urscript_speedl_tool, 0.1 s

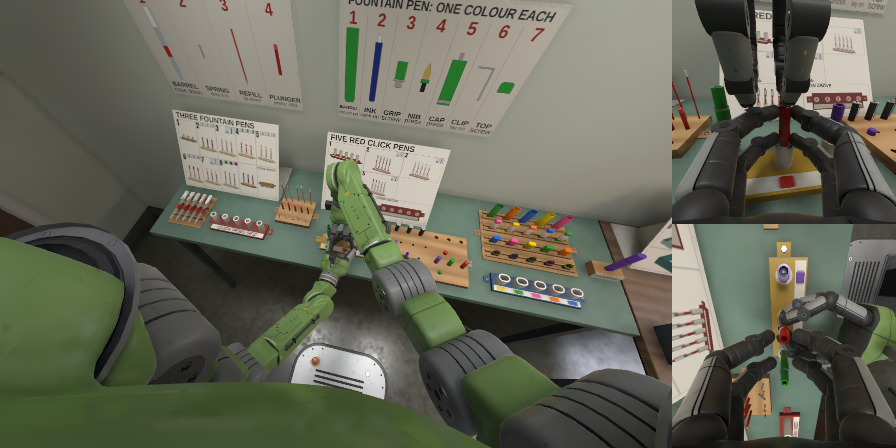R 21 737 431, 0 100 0, -19 0 -98, 18, tips 18 -17 146, 18 17 147, -18 17 147, -18 -17 146. L 36 784 421, 36 2 93, 93 0 -36, 9, tips 19 13 146, 18 -12 146, -18 -12 146, -18 13 146. Base. Camera 838, 0 86 52, 100 0 0

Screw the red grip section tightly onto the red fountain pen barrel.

speedl(in_tool([0.009, 0.037, -0.004, 0.01, 0.01, -2.18]), a=5) # right
rq_move(218) # right
set_thumb([0.000, 0.000, 0.000]) # right
set_index([0.000, 0.000, 0.000]) # right
set_middle([0.000, 0.000, 0.000]) # right
set_ring([0.000, 0.000, 0.000]) # right
speedl(in_tool([0.000, 0.000, 0.000, 0.00, 0.00, 0.00]), a=5) # left
rq_move(255) # left
set_thumb([0.000, 0.000, 0.000]) # left
set_index([0.000, 0.000, 0.000]) # left
set_middle([0.000, 0.000, 0.000]) # left
set_ring([0.000, 0.000, 0.000]) # left
set_base([0.000, 0.000, 0.00])
